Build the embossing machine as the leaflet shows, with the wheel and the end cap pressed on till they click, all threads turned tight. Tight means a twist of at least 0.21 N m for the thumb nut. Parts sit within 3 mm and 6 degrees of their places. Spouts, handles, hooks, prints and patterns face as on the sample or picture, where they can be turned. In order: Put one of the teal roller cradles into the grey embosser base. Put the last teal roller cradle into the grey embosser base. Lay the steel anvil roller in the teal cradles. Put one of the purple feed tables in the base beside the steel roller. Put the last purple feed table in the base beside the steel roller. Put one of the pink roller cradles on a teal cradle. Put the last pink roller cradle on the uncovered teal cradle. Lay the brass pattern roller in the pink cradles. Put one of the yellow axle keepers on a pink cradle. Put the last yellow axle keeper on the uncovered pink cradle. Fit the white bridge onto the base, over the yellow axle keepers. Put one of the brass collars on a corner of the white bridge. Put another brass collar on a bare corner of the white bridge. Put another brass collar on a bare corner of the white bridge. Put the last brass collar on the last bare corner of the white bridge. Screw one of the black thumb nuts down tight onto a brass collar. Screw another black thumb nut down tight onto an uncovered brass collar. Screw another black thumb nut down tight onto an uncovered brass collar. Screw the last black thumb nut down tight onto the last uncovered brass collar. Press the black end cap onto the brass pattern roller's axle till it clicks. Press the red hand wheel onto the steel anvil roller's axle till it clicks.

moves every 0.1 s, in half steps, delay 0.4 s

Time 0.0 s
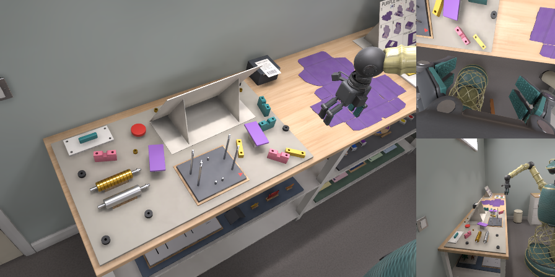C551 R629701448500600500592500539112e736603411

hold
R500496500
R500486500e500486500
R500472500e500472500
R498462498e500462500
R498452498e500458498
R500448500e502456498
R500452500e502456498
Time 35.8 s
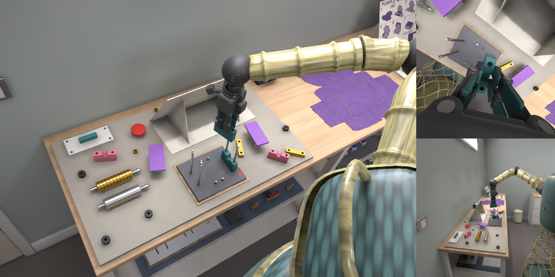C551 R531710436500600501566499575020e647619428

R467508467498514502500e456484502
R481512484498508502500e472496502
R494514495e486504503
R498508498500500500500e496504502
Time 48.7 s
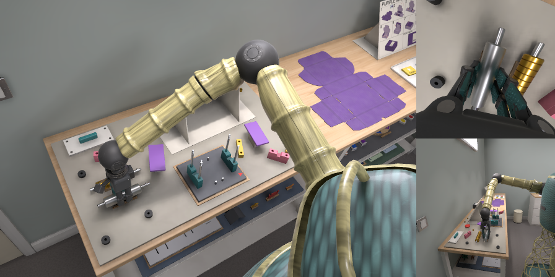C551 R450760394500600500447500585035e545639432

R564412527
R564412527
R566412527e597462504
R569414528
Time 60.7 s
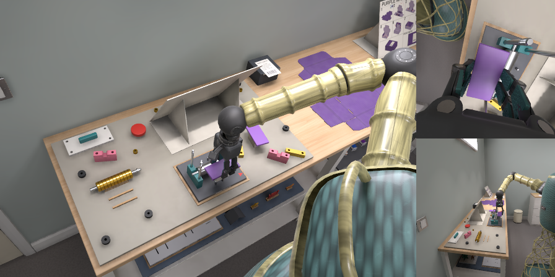C551 R534739415500600500446500584055e644637435

hold
hold
hold
hold
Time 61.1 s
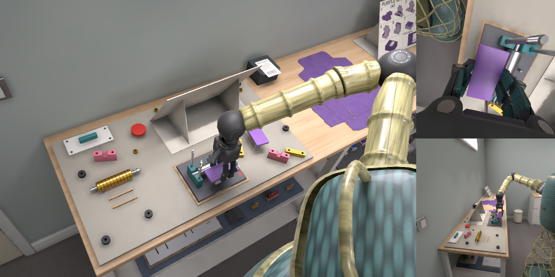C551 R534743415500600500447500585055e643639436

hold
R500500498
R500502500
R500506500
R500508498
R500510498
R498508500
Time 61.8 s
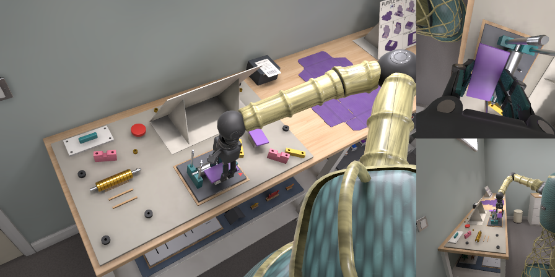C551 R534743415500600500447500585055e643639436

R498508500
R500508498500500502500
R500508498
R500508498
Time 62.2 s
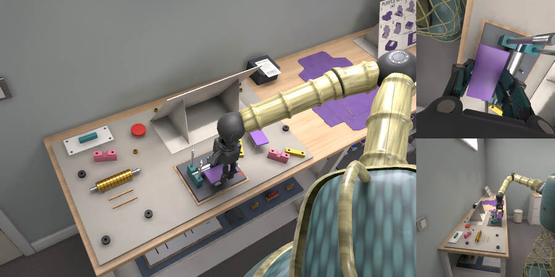C551 R534745415500600500447500585055e643640437

hold
hold
R500500500
hold
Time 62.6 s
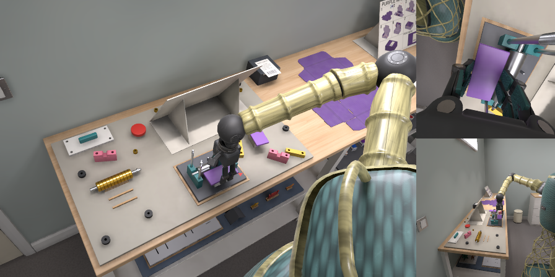C551 R534748415499600500447500585055e642641437

hold
hold
R498498498500500500510
R500498498500500500505
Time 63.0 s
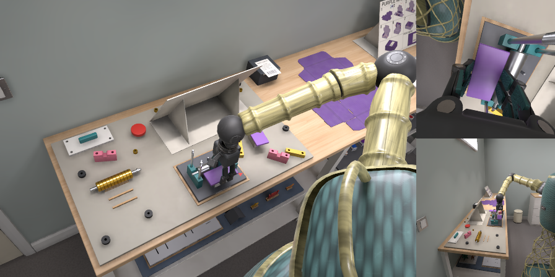C551 R534748415499600500447500585055e642641437

R500498498
R500492500
R498478500
R498458498
R500438498e519484488
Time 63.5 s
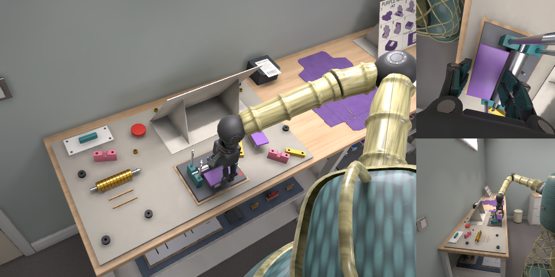C551 R534748415499600500447500585065e642641437

R500424500500498500500e527484486
R502418504500496498509e525478484
R509430513500490498500e529486484
R516446523500484500500e537500483
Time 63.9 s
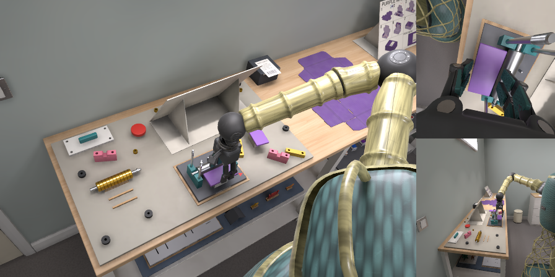C551 R534743415499600500447500585061e644639436

R523466536500478500500e541512485
R530480546500472498500
R534490549500468498500
R535494553502466500500
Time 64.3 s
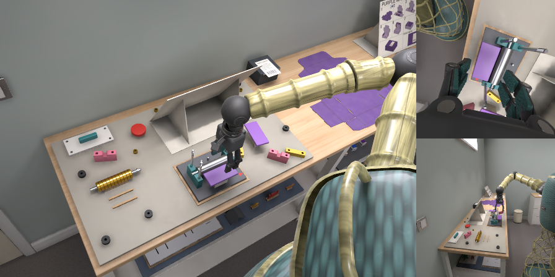C551 R535727417500600500444500583070e650636432

R537496553502464500500
R538498553500464500500
R538500553500464498500
R537500553502464498500e531532487
